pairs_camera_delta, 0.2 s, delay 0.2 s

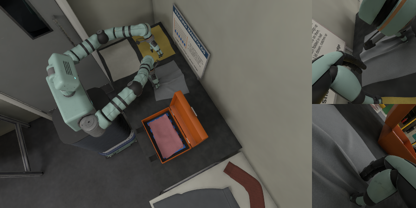R 4 -147 1438, 8 34 94, 36 87 -34, 36, tips 13 15 105, 18 63 105, 3 66 105. L 1 -364 1393, 7 33 94, -78 -57 26, 59, tips 12 -4 104, 18 -76 105, 3 -76 105. Base. Camera 1319, -7 -33 -94

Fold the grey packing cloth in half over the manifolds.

R: position x=+0 y=+1 z=+4 rotation rx=-0.3 ry=-0.1 rz=+0.0 grip=-36 thumb thumb_x=+2 thumb_y=+26 thumb_z=-6 index index_x=+0 index_y=-16 index_z=-3 middle middle_x=+0 middle_y=-13 middle_z=-3 | L: position x=+1 y=+0 z=+0 grip=+1 thumb thumb_x=+0 thumb_y=+0 thumb_z=+0 index index_x=+0 index_y=+0 index_z=+0 middle middle_x=+0 middle_y=+0 middle_z=+0 | base forward=+0 left=+0 turn_left=+0.0
